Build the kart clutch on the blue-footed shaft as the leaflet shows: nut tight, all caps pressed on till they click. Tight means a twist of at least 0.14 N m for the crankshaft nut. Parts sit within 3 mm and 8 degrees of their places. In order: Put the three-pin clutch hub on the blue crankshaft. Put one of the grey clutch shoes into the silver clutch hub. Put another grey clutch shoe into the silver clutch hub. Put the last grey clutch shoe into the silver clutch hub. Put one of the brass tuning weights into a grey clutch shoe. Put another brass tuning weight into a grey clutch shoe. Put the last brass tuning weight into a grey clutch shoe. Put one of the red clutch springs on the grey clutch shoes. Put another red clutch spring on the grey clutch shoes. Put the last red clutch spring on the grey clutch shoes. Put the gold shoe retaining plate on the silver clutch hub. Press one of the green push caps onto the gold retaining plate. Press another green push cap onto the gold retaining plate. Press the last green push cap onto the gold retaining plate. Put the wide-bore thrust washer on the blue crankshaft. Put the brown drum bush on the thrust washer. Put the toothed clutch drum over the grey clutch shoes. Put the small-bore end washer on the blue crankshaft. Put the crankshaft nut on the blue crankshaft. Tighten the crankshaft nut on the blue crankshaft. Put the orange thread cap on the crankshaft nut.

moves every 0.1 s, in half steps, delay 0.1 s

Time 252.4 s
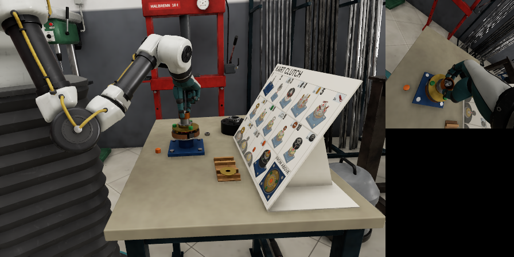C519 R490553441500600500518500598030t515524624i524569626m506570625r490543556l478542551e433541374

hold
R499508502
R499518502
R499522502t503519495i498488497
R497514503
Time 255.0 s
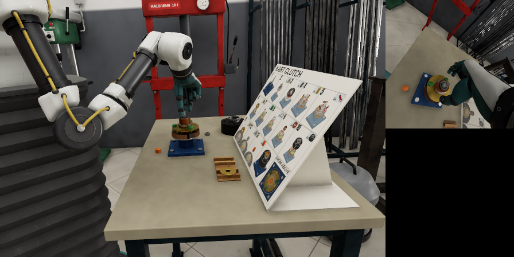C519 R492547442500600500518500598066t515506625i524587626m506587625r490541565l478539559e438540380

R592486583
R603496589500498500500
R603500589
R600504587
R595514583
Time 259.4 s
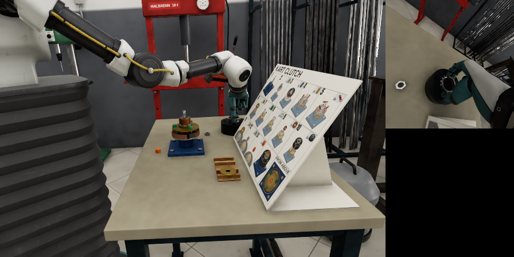C519 R537570480500600500517500598044t516517624i525576625m506577625r490540562l479539556e464515422

R497496500r500500497l500500498
R497486500
R497472500r500501497l500501498
R497454500
R496438499501498498500
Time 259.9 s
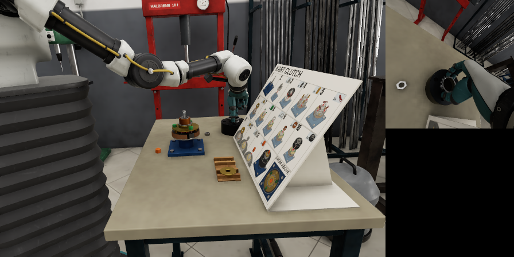C519 R537568479499600500517500598043t514516624i525574626m505576625r490541558l479540553e463515422

R488426492i496478494r499501499l500501499
R480420486500496500500
R474416481
R471416478500496500500r500501499l500501499
R468416479500496500500
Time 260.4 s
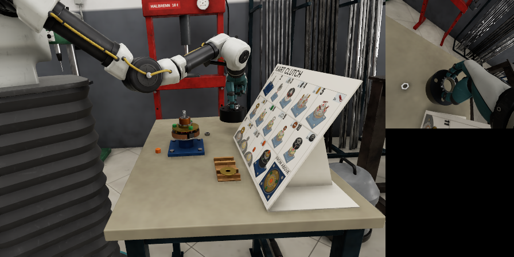C519 R534552476500600500515500599043t514516624i524574625m505576625r490542557l478541552e462519419

R467416477
R462418473500496500500
R459426468499496502500
R451436462499494502500
R445448456499492502500
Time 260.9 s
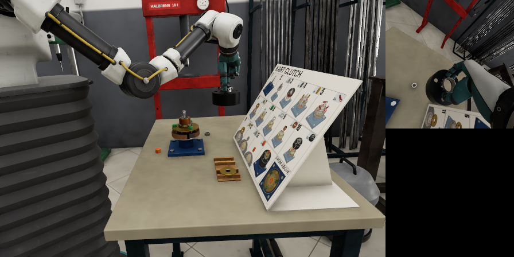C519 R525535470500600500512500599043t514516624i524574625m505576625r490542556l478542551e461522414

R438464450500490500500
R435474447500490500500
R432484448502490501500
R432490448500492503500
R432496448499492502500
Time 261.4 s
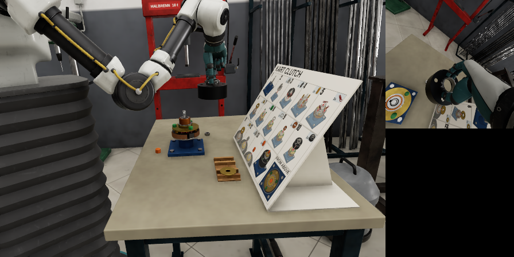C519 R511529458501600500505500600043t514516624i524574626m505576625r490542556l478542551e457529401

R432498448499492502500
R433498446500490500500
R433500446502490501500
R439508451500492503500
R449518462500494503500
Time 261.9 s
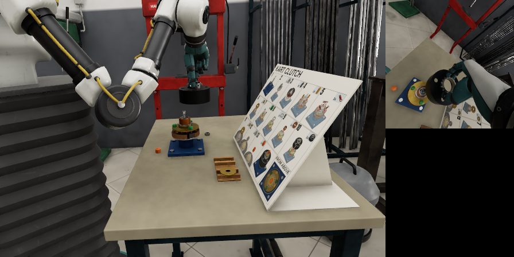C519 R496530445501600500498500600043t514516624i524574626m505576625r490542556l478542551e453532378

R467536477
R484550491500498500500
R494558500
R499556504
R499548504
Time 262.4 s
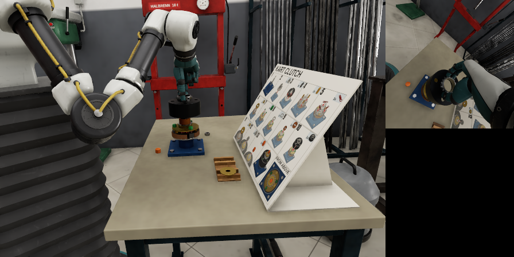C519 R490541441500600500496500600043t514516624i524574625m505576625r490542556l478542551e445536371

R499538502
R497518500
R497504500
hold
hold
